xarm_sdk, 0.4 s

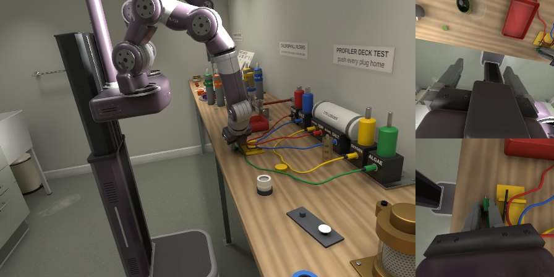R 363 -151 874, -1 62 -78, 96 21 16, 21. L 362 201 1169, 0 0 -100, 0 -100 0, 94. Base. Camera 187 -1103 1293, 7 93 -36, 98 -13 -13
right.set_servo_cartesian([362.8, -151.2, 874.3, 168.2, -36.9, 109.7])
right.set_gripper_position(189)
left.set_servo_cartesian([362.4, 201.4, 1168.9, -180.0, 0.1, 0.0])
left.set_gripper_position(850)
base.move(0.0, 0.0, 0.0)

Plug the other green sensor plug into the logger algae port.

right.set_servo_cartesian([355.8, -152.3, 867.2, 181.1, -37.5, 101.8])
right.set_gripper_position(175)
left.set_servo_cartesian([361.8, 200.4, 1169.4, -179.9, 0.0, 0.0])
base.move(-0.1, 0.0, 0.0)
